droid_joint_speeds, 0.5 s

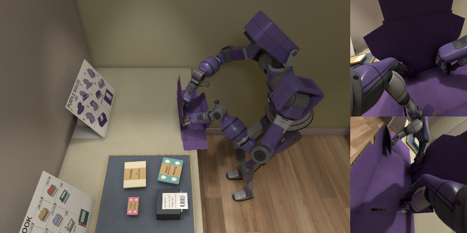R joints 50 54 -46 109 53 -49 -24, 488 -191 860, 28 -16 -95, 49 87 0, 0, tips 19 36 125, 26 48 124, 3 49 124, -12 50 121. L joints 41 21 -44 116 12 -68 58, 460 -26 890, 6 -43 -90, -99 5 -9, 96, tips 17 15 122, 22 -109 122, 4 -108 124, -13 -110 120. Torso joints 467. Base. Camera 717 965 2048, -10 -67 -74, -99 13 1

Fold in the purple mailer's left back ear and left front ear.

[0.00, 0.00, 0.00, 0.00, 0.00, 0.00, 0.00, 1.00, 0.000, 0.000, 0.000, 0.000, 0.000, 0.000, 0.000, 0.000, 0.000, 0.000, 0.000, 0.000, -0.07, 0.44, 0.23, 0.14, 0.40, 0.17, -0.10, 0.00, -0.003, -0.001, -0.001, 0.000, 0.000, 0.000, 0.000, 0.003, 0.001, 0.000, 0.000, 0.000, -0.001, 0.000, 0.000, 0.000]
